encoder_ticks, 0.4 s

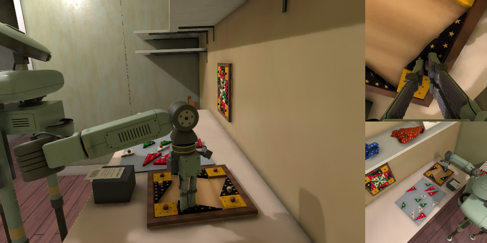R joints 76 104 -79 86 -76 101 -14, 692 -289 41, 0 0 -100, 43 -90 0, 8. Torso joints 519. Base. Camera 668 -890 426, 4 97 -25, 100 -5 -4
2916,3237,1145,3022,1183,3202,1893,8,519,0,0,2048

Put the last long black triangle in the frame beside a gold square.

2920,3236,1145,3023,1182,3202,1890,8,519,0,0,2048
